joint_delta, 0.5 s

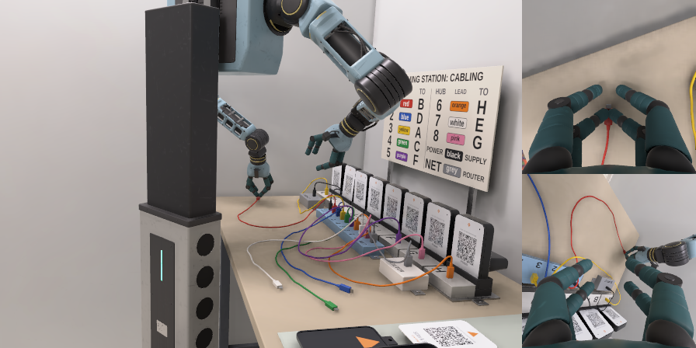R joints -4 52 -29 117 82 -59 -65, 330 -118 215, 0 71 -71, 0 71 71, 43, tips 19 -30 131, 19 30 131, -19 30 131, -19 -30 131. L joints 43 36 -97 84 24 -60 -159, 428 211 39, 32 20 -93, 55 -84 1, 17, tips 19 17 131, 19 -17 131, -19 -7 128, -19 6 128. Torso joints 921. Base. Camera -784 -896 407, 73 66 -18, 68 -74 3

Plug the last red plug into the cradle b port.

R500500500500499500501501i500500500m500500500r500500500 L491498565589601434592499t500501500i500500500m500515492r500485492 B500500500
